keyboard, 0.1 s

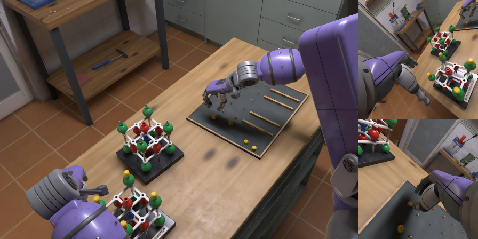R 86 900 912, -4 100 2, -85 -4 53, 27, tips 15 26 124, 23 68 125, 7 68 125, -10 40 66. L -271 701 410, 0 100 0, 30 0 -95, 96, tips 15 12 123, 21 -106 124, 4 -106 125, -13 -107 122. Base. Camera 978, -4 73 68, 100 6 0

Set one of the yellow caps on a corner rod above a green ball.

-
